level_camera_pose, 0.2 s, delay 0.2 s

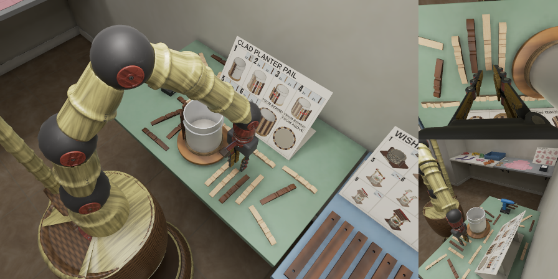R 105 944 523, 0 100 -1, -72 0 70, 27. Base. Camera 1001, 0 83 55, 100 0 0
R526736381500600499428500570027 B500500500

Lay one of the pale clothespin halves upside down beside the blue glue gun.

R526739381500600499428500569027
